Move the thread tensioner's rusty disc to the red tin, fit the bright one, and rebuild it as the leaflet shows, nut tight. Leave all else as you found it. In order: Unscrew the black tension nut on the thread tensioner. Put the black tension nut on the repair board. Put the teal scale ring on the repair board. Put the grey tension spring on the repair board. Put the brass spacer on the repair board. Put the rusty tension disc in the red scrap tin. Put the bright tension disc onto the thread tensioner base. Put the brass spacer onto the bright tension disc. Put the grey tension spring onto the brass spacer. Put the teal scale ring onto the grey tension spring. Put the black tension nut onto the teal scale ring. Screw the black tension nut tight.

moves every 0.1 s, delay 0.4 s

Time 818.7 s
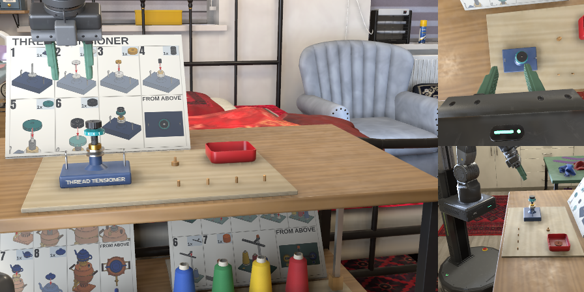C514 R436530490492589545598499518046e400426398

hold
hold
hold
hold
hold
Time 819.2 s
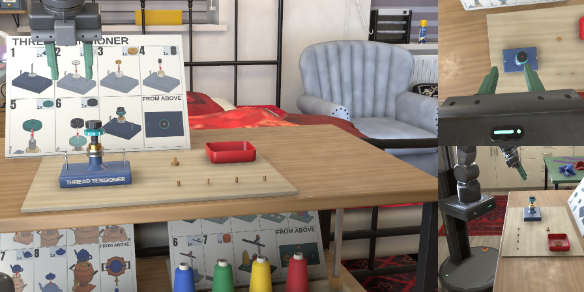C514 R436530490492589545598500519046e400426398

hold
hold
hold
hold
hold
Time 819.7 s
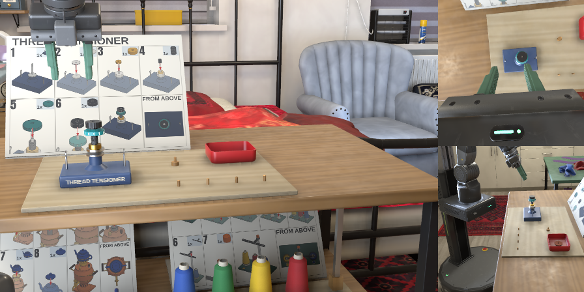C514 R436530490492589545598500519046e400426398

done
